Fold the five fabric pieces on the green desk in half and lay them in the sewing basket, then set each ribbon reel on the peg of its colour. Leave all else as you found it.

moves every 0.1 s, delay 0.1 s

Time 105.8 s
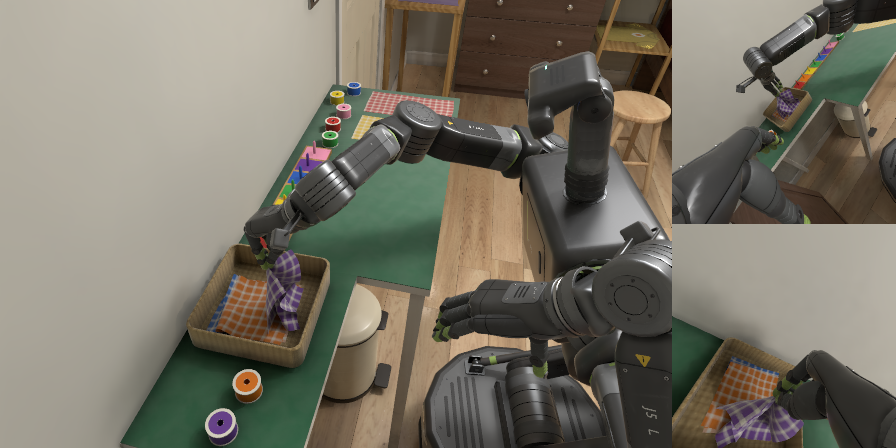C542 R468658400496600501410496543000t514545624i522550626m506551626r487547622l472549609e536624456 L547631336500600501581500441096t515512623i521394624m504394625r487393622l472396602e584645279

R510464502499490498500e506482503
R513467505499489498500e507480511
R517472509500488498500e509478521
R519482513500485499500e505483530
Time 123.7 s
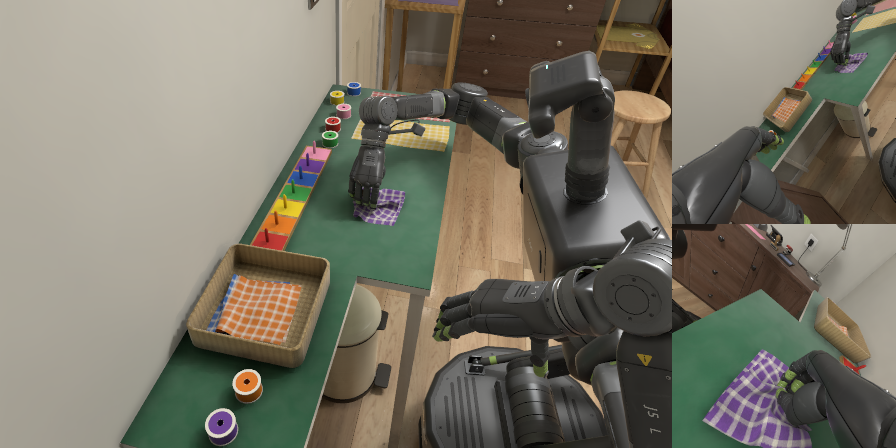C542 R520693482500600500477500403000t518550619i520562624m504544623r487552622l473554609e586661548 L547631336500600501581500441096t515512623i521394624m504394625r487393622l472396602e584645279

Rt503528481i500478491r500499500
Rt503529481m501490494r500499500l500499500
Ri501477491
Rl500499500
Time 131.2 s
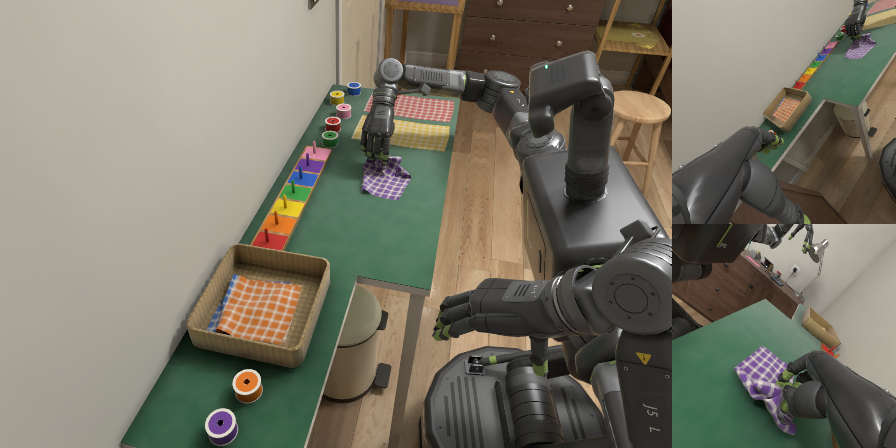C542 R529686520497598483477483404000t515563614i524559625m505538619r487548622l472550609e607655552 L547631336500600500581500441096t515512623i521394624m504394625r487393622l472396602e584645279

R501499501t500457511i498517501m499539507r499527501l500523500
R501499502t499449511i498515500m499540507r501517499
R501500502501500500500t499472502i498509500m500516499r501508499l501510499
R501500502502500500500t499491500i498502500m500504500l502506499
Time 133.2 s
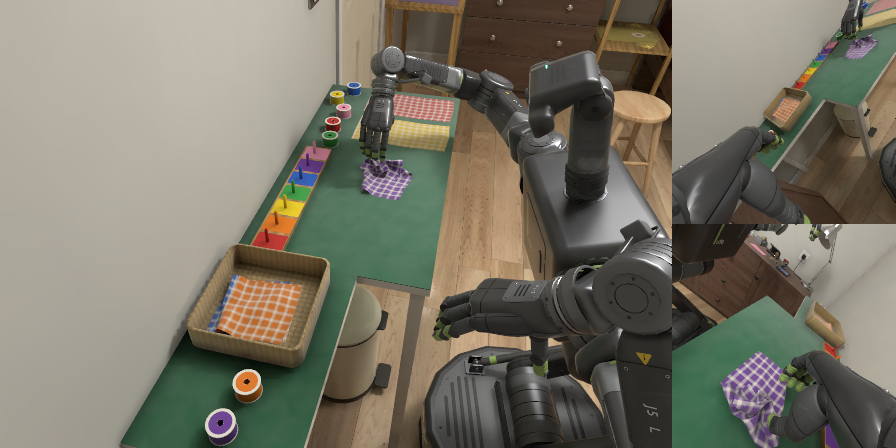C542 R527678514500600496477496403046t515516624i521578626m504577625r488578622l473580609e601655551 L547631336500600500581500441096t515512623i521394624m504394625r487393622l472396602e584645279

R495502471502500500500
R494501471
R495501471501500500500
R495501472501500500500
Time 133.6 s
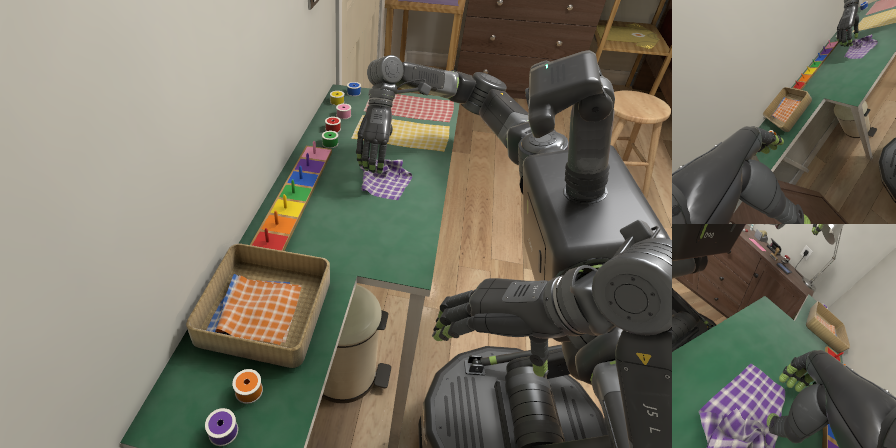C542 R525679503500600499477499403046t515516624i521578626m504577625r488578622l473580609e595656550 L547631336500600500581500441096t515512623i521394624m504394625r487393622l472396602e584645279

R496501475
R497501480501500500500
R498500485
R499500492
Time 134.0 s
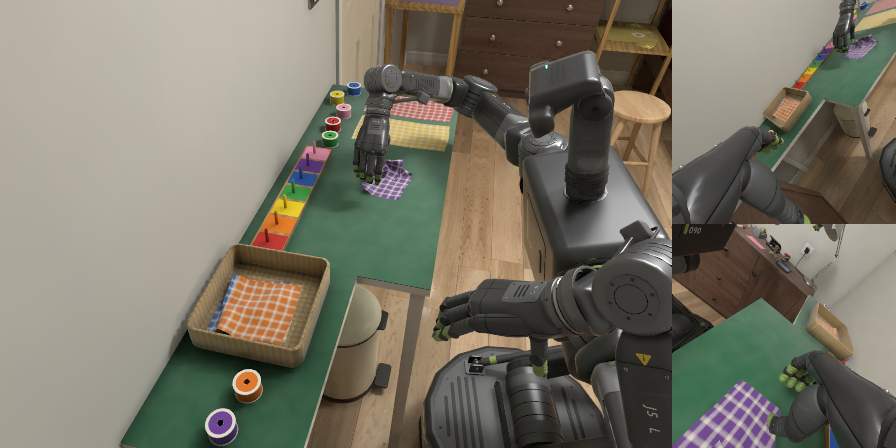C542 R523680494500600500477500403046t515516624i521578626m504577625r488578622l473580609e591657549 L547631336500600500581500441096t515512623i521394624m504394625r487393622l472396602e584645279

R500499497
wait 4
R501499501
hold
hold
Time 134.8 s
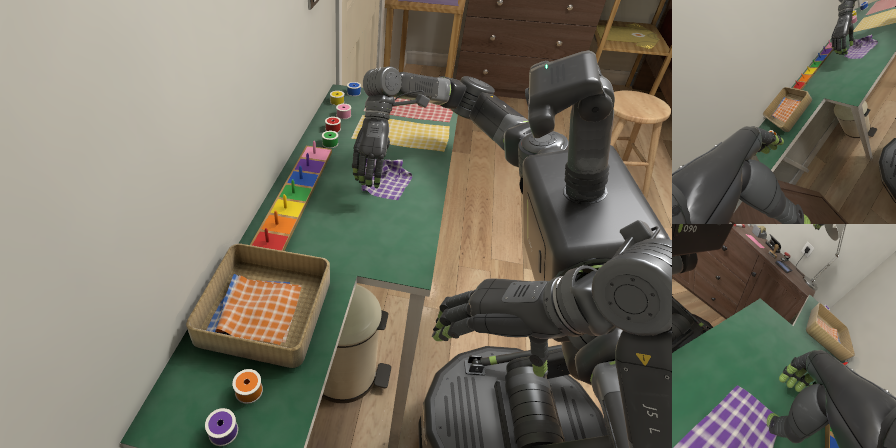C542 R523680492500600500477500403046t515516624i521578626m504577625r488578622l473580609e589657549 L547631336500600500581500441096t515512623i521394624m504394625r487393622l472396602e584645279

hold
R503501503500501500500
R504504507500503500500
R506506511500505500500
R507508514500506500500
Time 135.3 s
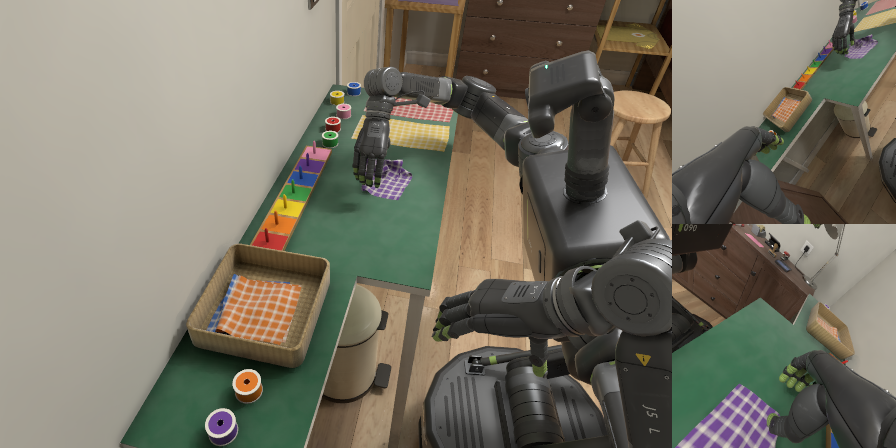C542 R524681494500600500475500403046t515516624i521578626m504577625r488578622l473580609e593657550 L547631336500600500581500441096t515512623i521394624m504394625r487393622l472396602e584645279

R508510515500508500500
R508512516500508500500
R507514512500506500500
R504515508
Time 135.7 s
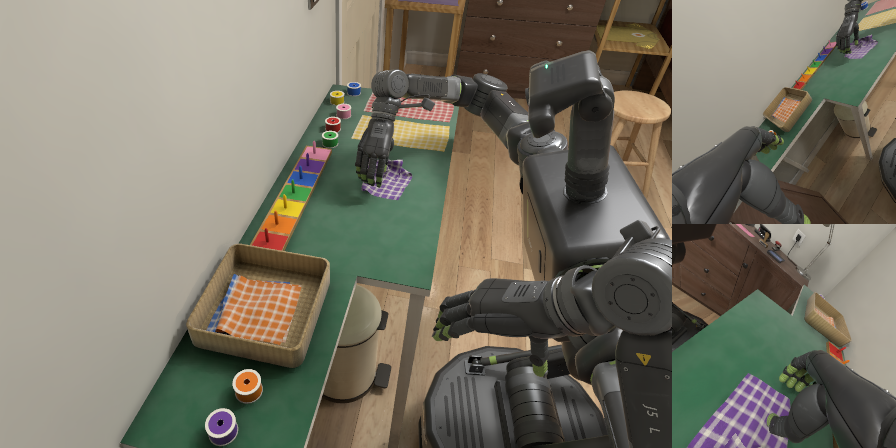C542 R526686500500600500465500406046t515516624i521578626m504577625r488578622l473580609e601656551 L547631336500600500581500441096t515512623i521394624m504394625r487393622l472396602e584645279

R502514503
R501511501
R501509500
R501508500
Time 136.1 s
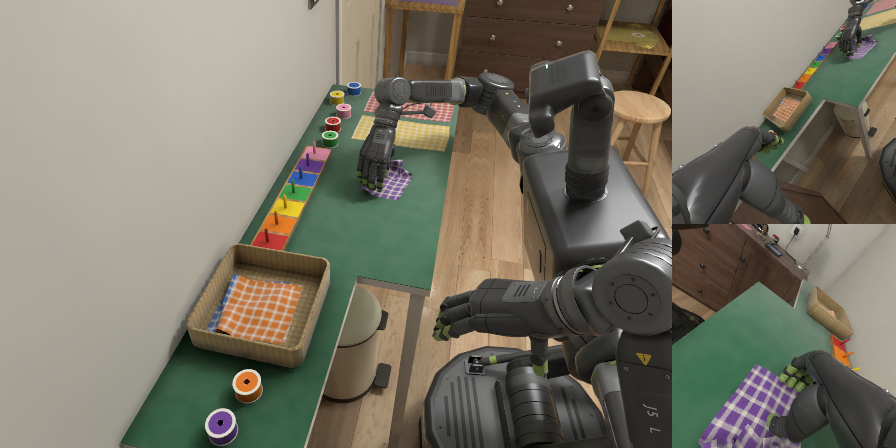C542 R527691501501600500464500407046t515516624i521578626m504577625r488578622l473580609e603656552 L547631336500600500581500441096t515512623i521394624m504394625r487393622l472396602e584645279

R501506500
R500504500
R500503500
hold
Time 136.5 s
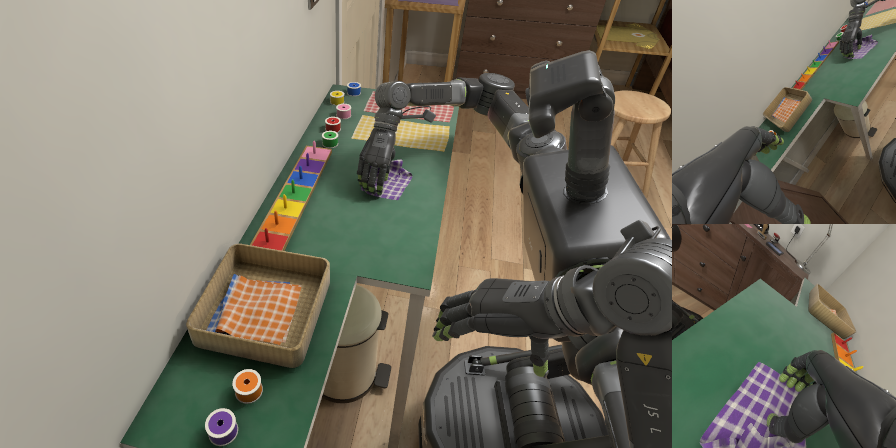C542 R527693501500600500464500407046t515516624i521577626m504577625r488578622l473580609e604656552 L547631336500600500581500441096t515512623i521394624m504394625r487393622l472396602e584645279

hold
Rt501508500m500493500r500494500l500492500
Rt502517500i500494500m500489501r499488500l499484500
Ri501490501m500489501r499488500l500485500
Rm500489500r500489500
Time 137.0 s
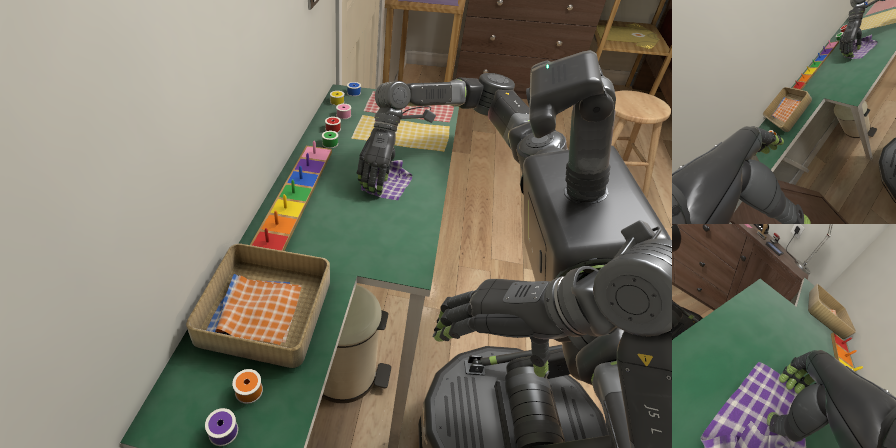C542 R527693501500600500464500407039t516520625i521576626m504572626r487572622l472572609e604656552 L547631336500600501581500441096t515512623i521394624m504394625r487393622l472396602e585645279

hold
Ri500496500
hold
R502504502
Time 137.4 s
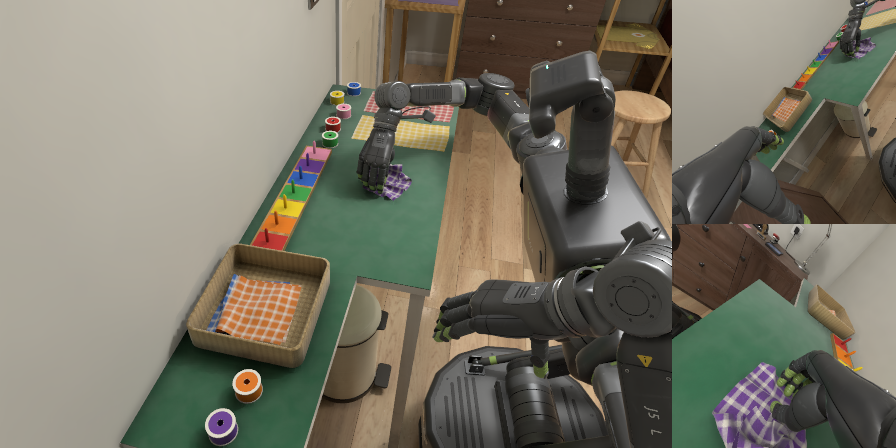C542 R527693501500600499464499407018t517532624i522569627m504561626r487561622l473563609e603656552 L547631336500600501581500441096t515512623i521394624m504394625r487393622l472396602e585645279

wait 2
R502503502
R502501502
hold
R501501501
Ri500495499
Ri500493499
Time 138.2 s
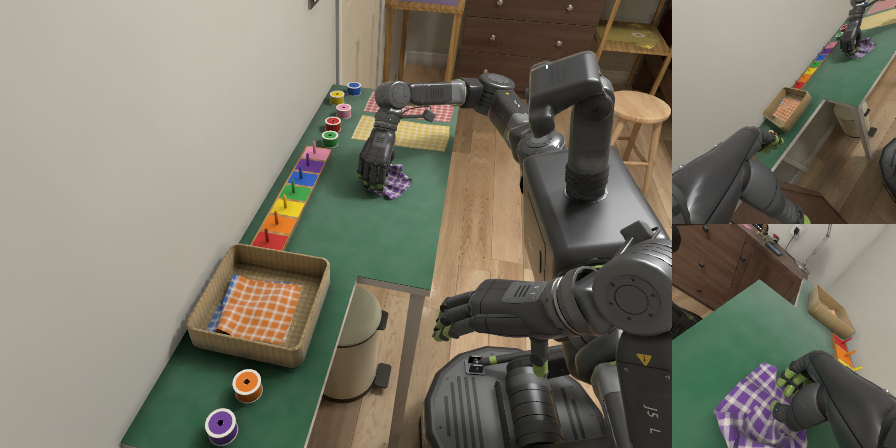C542 R527693501500600500464500407017t517532624i522568627m504561626r487561622l473563609e604656552 L547631336500600500581500441096t515512623i521394624m504394625r487393622l472396602e584645279

Ri500493499
Ri500494500
hold
Ri500496499
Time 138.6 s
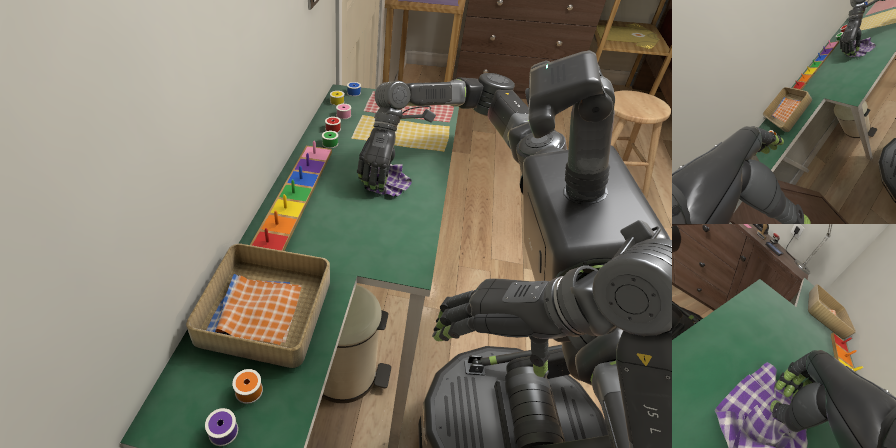C542 R527693501500600500464500407014t517533624i522563626m504561626r487561622l473563609e603656552 L547631336500600501581500441096t515512623i521394624m504394625r487393622l472396602e584645279

Rt500506500i499493498m500493499r500499500l500499500
Ri499493499m500493500
hold
Rt500504500
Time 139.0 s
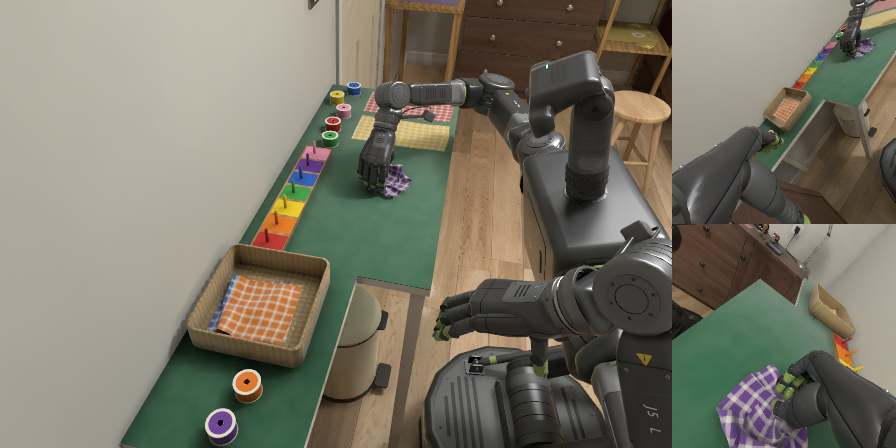C542 R527693501500600500464500407006t517535625i521557626m504556625r487560622l473562609e604656552 L547631336500600500581500441096t515512623i521394624m504394625r487393622l472396602e584645279

hold
hold
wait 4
Rt501506498i500495497m500496496
hold
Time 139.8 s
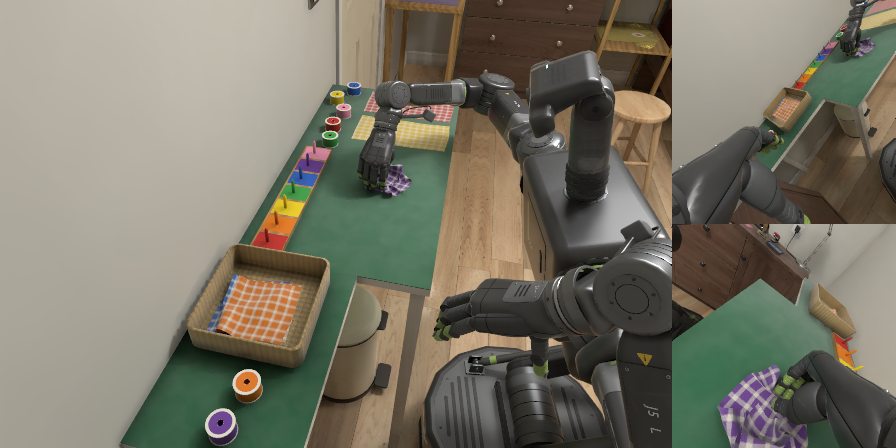C542 R527693501500600501464501407001t517538625i521554625m504553625r487560622l473562609e603656552 L547631336500600500581500441096t515512623i521394624m504394625r487393622l472396602e584645279

hold
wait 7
R500498499
R500496499
R500492500
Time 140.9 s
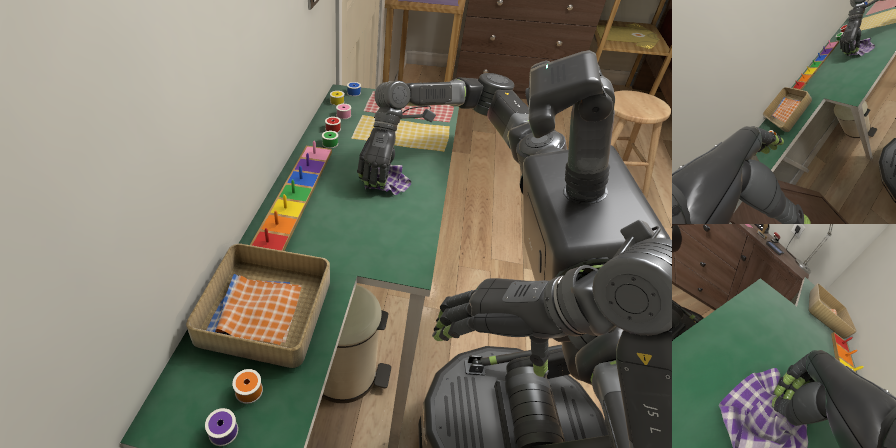C542 R527692501501600500464501407000t517538625i521553624m504551622r487560622l473562609e603656552 L547631336500600500581500441096t515512623i521394624m504394625r487393622l472396602e584645279

R501488500
R501485500
R501483500
R500481500
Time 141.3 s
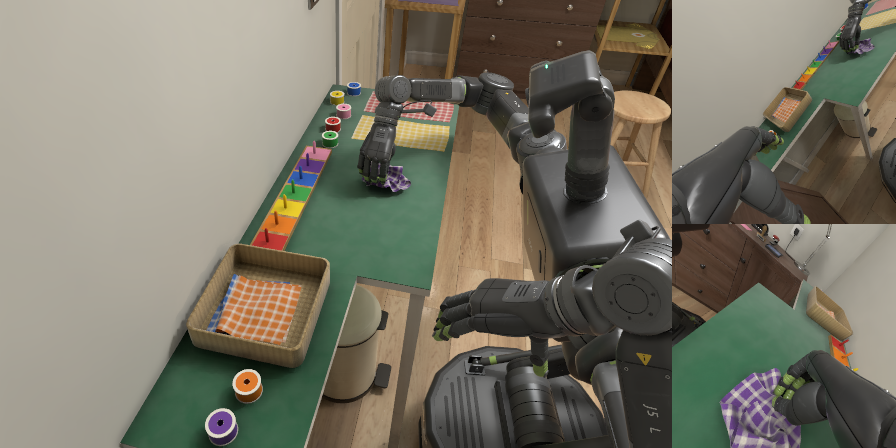C542 R527687501500600500464500407000t517539625i521553624m504551622r487560622l473562609e602656552 L547631336500600500581500441096t515512623i521394624m504394625r487393622l472396602e584645279

R500481500
R500483500
R501486500
R501491500
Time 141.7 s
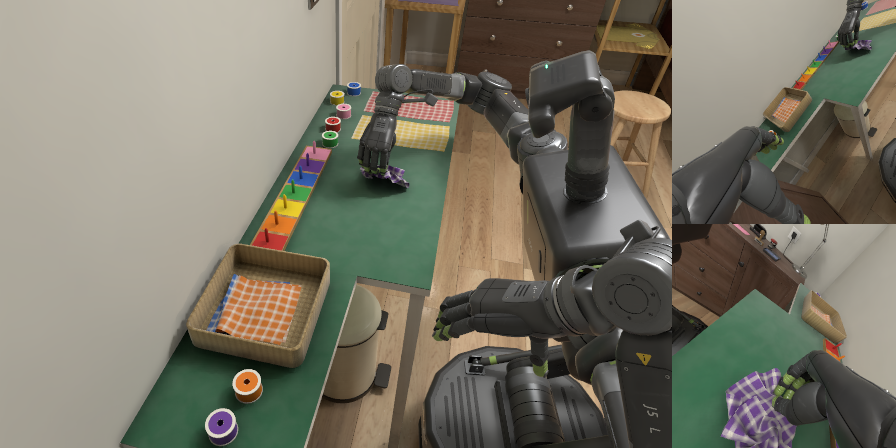C542 R527681501500600500464500407000t517539625i521553624m504551622r487560622l473562609e601656551 L547631336500600500581500441096t515512623i521394624m504394625r487393622l472396602e584645279

hold
hold
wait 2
R501491500e498496500
R501483500500499500500e494495499
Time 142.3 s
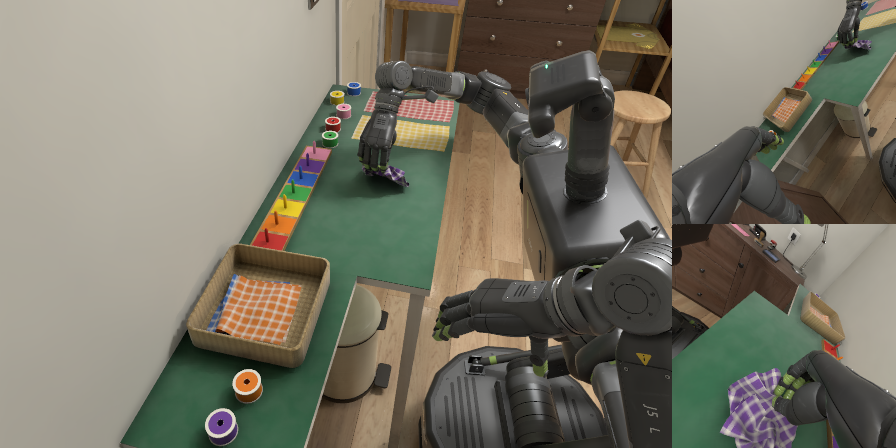C542 R527680501500600500464500407000t517539625i521553624m504551622r487560622l473562609e600655551 L547631336500600500581500441096t515512623i521394624m504394625r487393622l472396602e584645279

R501473501e492495499
R501468501500499500500
R501462501500499500500
R500458501500498500500
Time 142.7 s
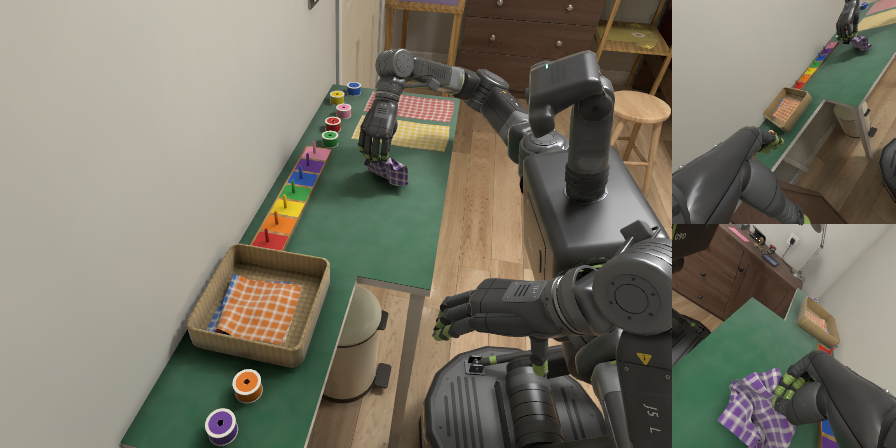C542 R527671502500600500465500406000t517539625i521553624m504551622r487560622l473562609e598654551 L547631336500600500581500441096t515512623i521394624m504394625r487393622l472396602e584645279

R500456501
R501455501500498500500
R502455501
R502455501500498500500e477483492
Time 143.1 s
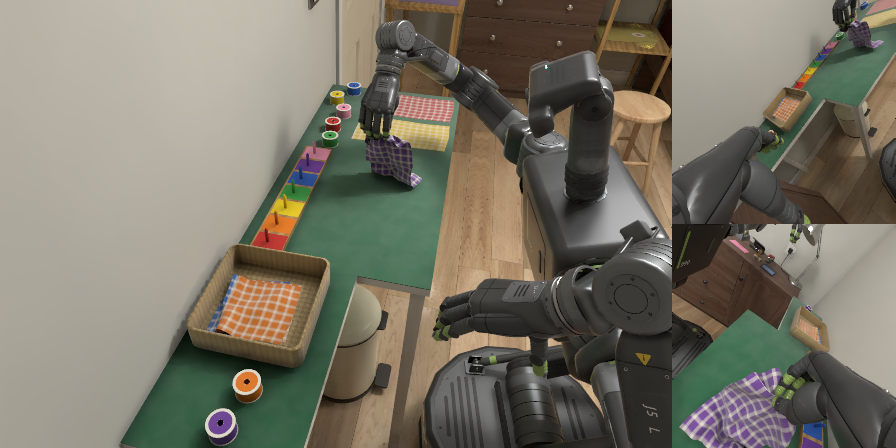C542 R527652502500600500467500405000t517539625i521553624m504551622r487560622l473562609e587650548 L547631336500600500581500441096t515512623i521394624m504394625r487393622l472396602e584645279

R501456501
R501457501500499500500
R501460501500499500500
R501463501500498500500e484478490
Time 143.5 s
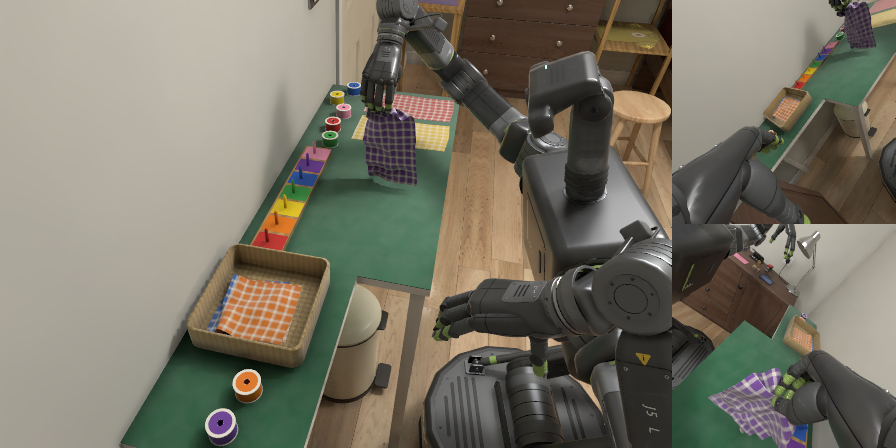C542 R527635503500600500469500405000t517539625i521553624m504551622r487560622l473562609e578642544 L547631336500600500581500441096t515512623i521394624m504394625r487393622l472396602e584645279

R501470501e493477493
R501477501e498479496
R502487500e501488497
R502495500
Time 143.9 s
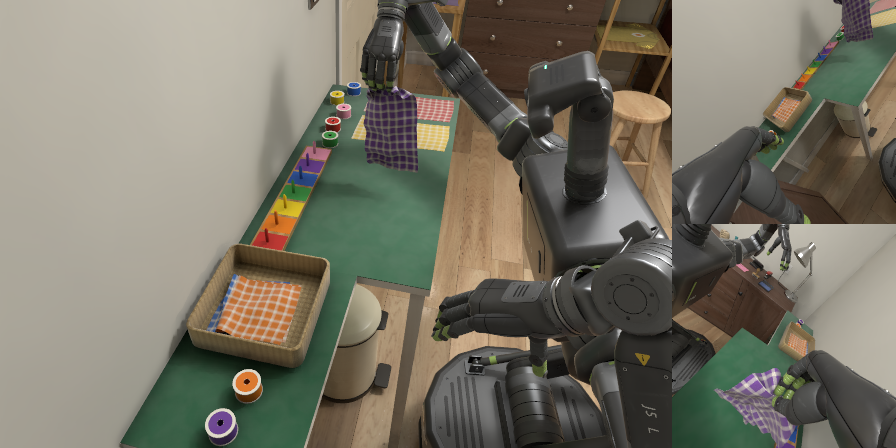C542 R527624503500600500471500404000t517539625i521553624m504551622r487560622l473562609e576635542 L547631336500600501581500441096t515512623i521394624m504394625r487393622l472396602e585644279

hold
hold
hold
hold
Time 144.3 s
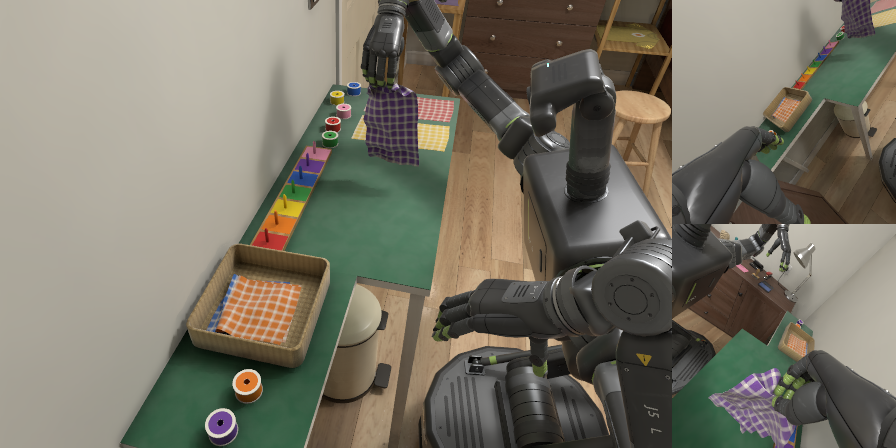C542 R527624503500600500470500404000t517539625i521553624m504551622r487560622l473562609e576635542 L547631336500600500581500441096t515512623i521394624m504394625r487393622l472396602e585645279

hold
hold
hold
hold
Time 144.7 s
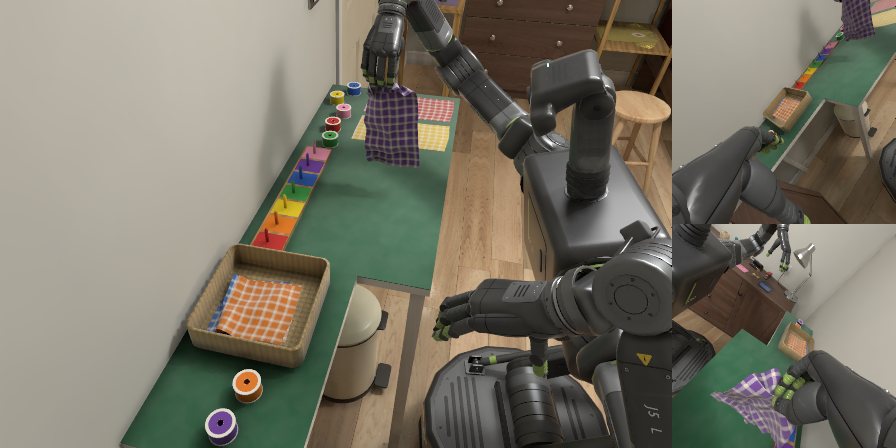C542 R527624503500600500470500404000t517539625i521553624m504551622r487560622l473562609e576635542 L547631336500600500581500441096t515512623i521394624m504394625r487393622l472396602e585645279

hold
hold
hold
hold
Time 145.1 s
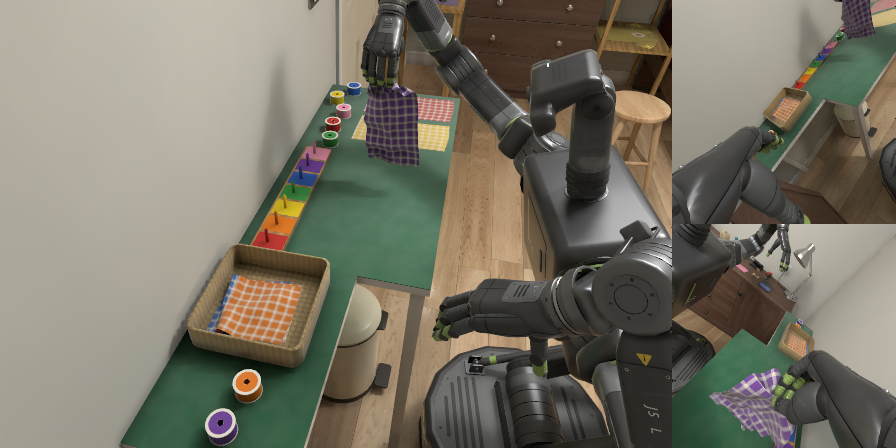C542 R527624503500600500470500404000t517539625i521553624m504551622r487560622l473562609e576635542 L547631336500600500581500441096t515512623i521394624m504394625r487393622l472396602e585645279

hold
hold
hold
hold
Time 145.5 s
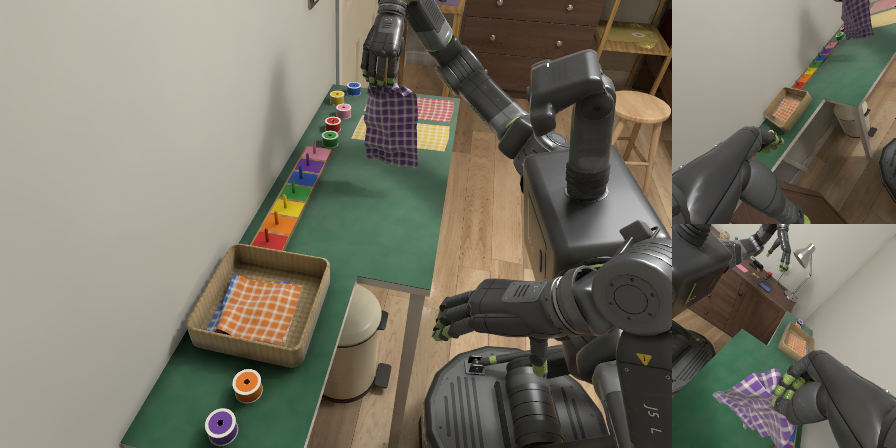C542 R527624503500600500470500404000t517539625i521553624m504551622r487560622l473562609e576635542 L547631336500600500581500441096t515512623i521394624m504394625r487393622l472396602e585645279

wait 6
R501503499
R501508499
R500515498500499500500
R500518498
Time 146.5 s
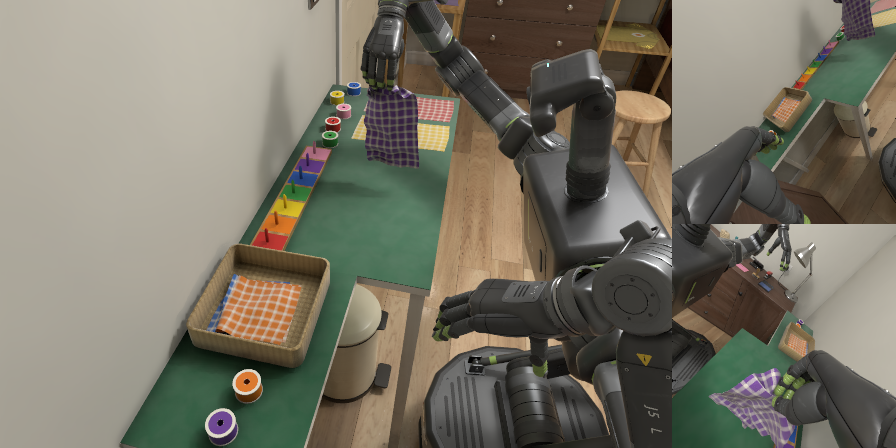C542 R527625503500600500470500404000t517539625i521553624m504551622r487560622l473562609e577636543 L547631336500600500581500441096t515512623i521394624m504394625r487393622l472396602e585645279

R500521495
R500523492500499500500
R499523489
R498522486
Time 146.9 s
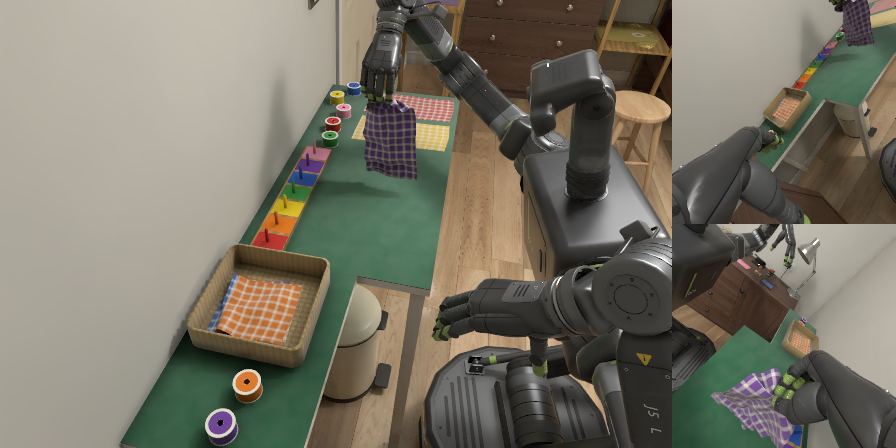C542 R527635500501600500472500404000t517539625i521553624m504551622r487560622l473562609e580641545 L547631336500600500581500441096t515512623i521394624m504394625r487393622l472396602e585645279

R498520484500499501500
R498519483
R498518482
R497518482
